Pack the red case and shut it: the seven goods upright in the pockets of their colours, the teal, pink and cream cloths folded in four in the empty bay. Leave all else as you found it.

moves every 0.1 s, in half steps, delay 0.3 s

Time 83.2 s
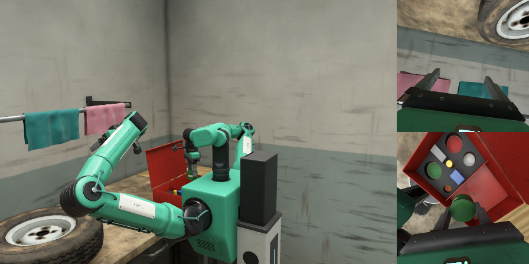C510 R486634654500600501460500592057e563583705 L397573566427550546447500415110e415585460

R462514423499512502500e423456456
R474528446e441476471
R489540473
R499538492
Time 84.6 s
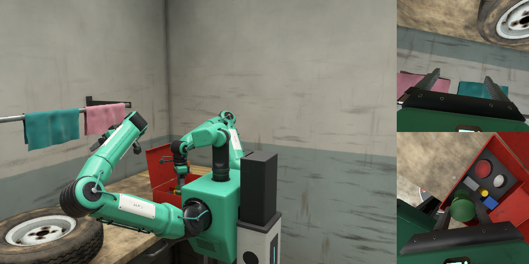C510 R473644627500600500472500596057e536566692 L397573566427550546447500415110e415585460

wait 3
R503506497
R502514494
R504522495
R503526497
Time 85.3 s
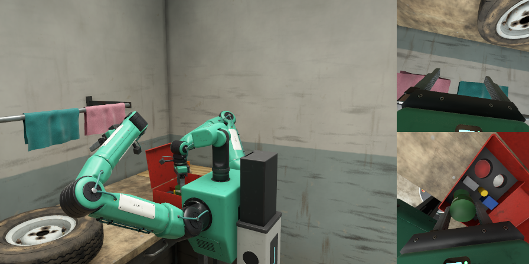C510 R473644628500600500472500596057e536566692 L397573566427550546447500415110e415585460

R503526497
R501526498
R503520500e490500497
R503514500
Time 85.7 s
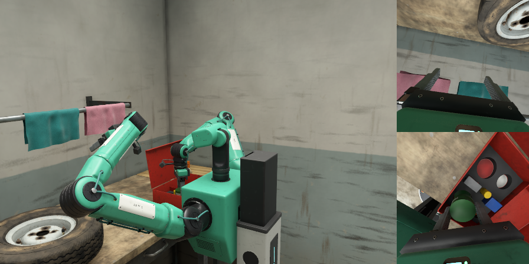C510 R473648627500600500472500596057e533567692 L397573566427550546447500415110e415585460

R503506500
hold
hold
hold
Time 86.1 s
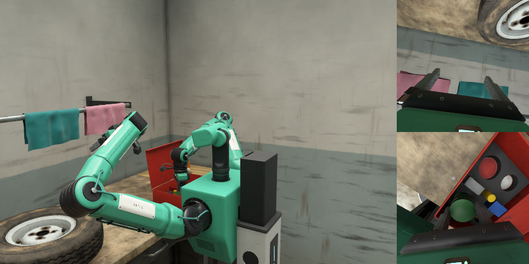C510 R473653627500600500472500596057e531567692 L397573566427550546447500415110e415585460

hold
R501500498
R500502500
hold
R503502500
R503504500
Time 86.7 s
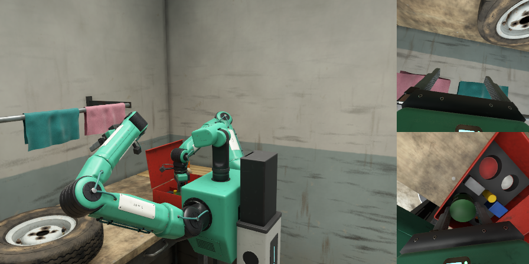C510 R473654627500600500472500596057e531567692 L397573566427550546447500415110e415585460

R503506500
R503508500
R503510500
R501510498
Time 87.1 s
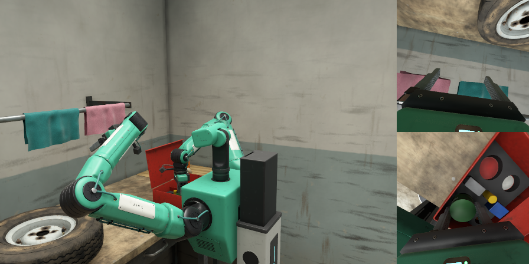C510 R473655627500600500472500596057e530567692 L397573566427550546447500415110e415585460

R501512498
R503512500
R502508501
R502506501
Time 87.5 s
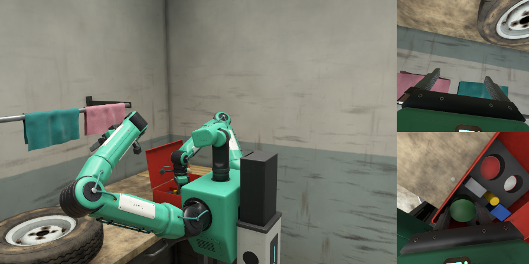C510 R473657627500600500472500596057e529568692 L397573566427550546447500415110e415585460

R503504500
hold
hold
hold
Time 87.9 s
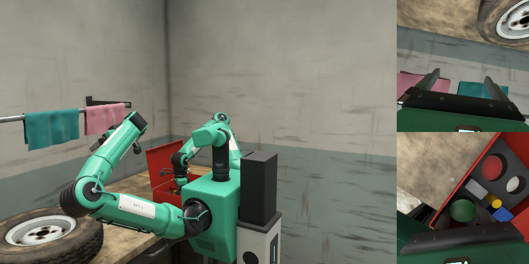C510 R473659627500600500472500596057e528569693 L397573566427550546447500415110e415585460

R503500500500500500505
hold
hold
hold
hold
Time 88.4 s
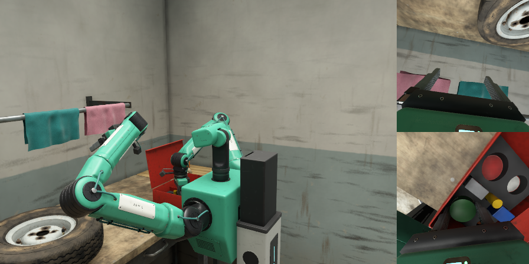C510 R473660627500600500472500596062e528569693 L397573566427550546447500415110e415585460

hold
R502486501
R502472501
R502458501
R502446501e525486494
R502432504e533484494
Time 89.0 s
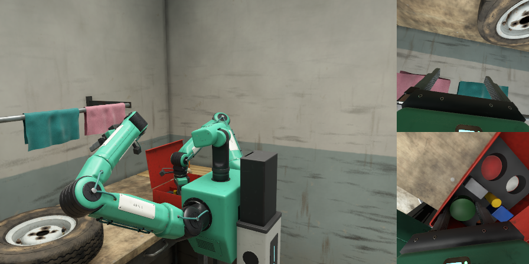C510 R473658627500600500472500596062e528569693 L397573566427550546447500415110e415585460

R507426511500500500497
R520442539501490498500
R536460570504480495500
R548476587505474494500e573548543
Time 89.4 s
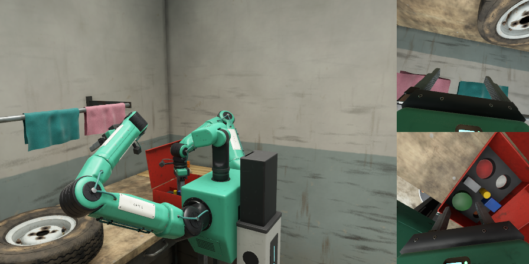C510 R473645627500600500472500596062e534566692 L397573566427550546447500415110e415585460

R550484591505472494496e577554542
R550488591505474494500e575558537
R550488591505474494500e572560532
R548488593505474494500e570562528
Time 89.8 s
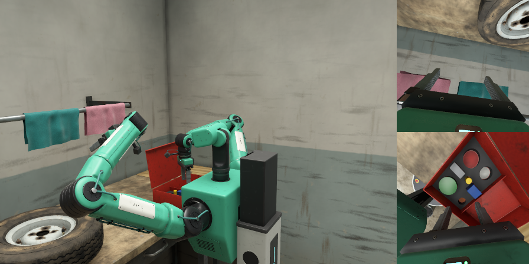C510 R481637643503600502458499591055e548573699 L397573566427550546447500415110e415585460

R548488593505474494497e565562522
R550488594505472494500e563562517
R548488593505472494500e554560513
R544490595506474492500e548556511
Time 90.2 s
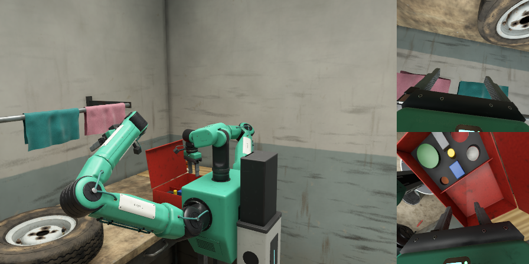C510 R489635660506600505443499582055e565586707 L397573566427550546447500415110e415585460

R537494597508474493496e541554507
R532496600509474495500e533548504
R528500602509476495500e534538499
R526500601512476494500e533522494
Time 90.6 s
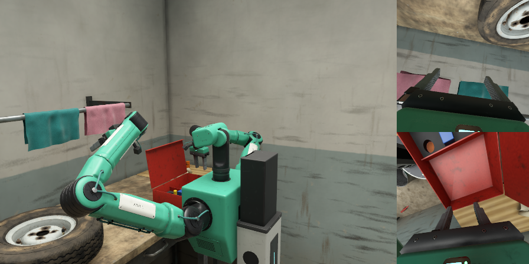C510 R499632681509599510427500569052e578600710 L398573566427550546447500415110e415585460

R527500604512476494500e533516491
R527500604511474496500e530518491
R525500603511474496497e522522495
R526500601512476494500
